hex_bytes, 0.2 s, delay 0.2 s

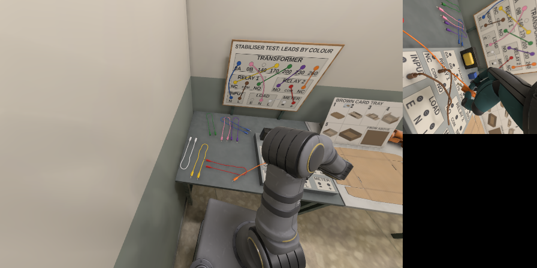R 481 585 307, 36 93 4, -10 0 99, 0, tips 15 32 90, 15 52 91, 5 38 52. Base. Camera 765, 0 77 64, 100 0 0

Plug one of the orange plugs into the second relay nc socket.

6878648DF9466A7A01FFF800800800800800800800800800800800800
